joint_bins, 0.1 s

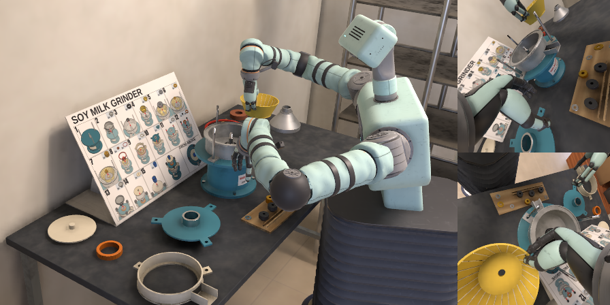R joints 80 68 -41 108 -138 138 102, 475 -264 258, -8 -59 -81, 10 80 -59, 0, tips 14 32 104, 19 43 105, 3 42 105. L joints 83 66 -62 123 97 -65 37, 468 79 188, -2 0 -100, -50 86 1, 55, tips 12 -6 104, 18 -73 106, 3 -73 105. Torso joints 153. Base. Camera 362 1472 978, 10 -88 -46, -99 -13 5

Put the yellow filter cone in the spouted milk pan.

143 118 118 118 129 129 129 0 128 128 128 128 128 128 128 128 128 129 128 128 129 129 127 129 174 128 128 128 128 128 128 128 128 128 127 128 128 128
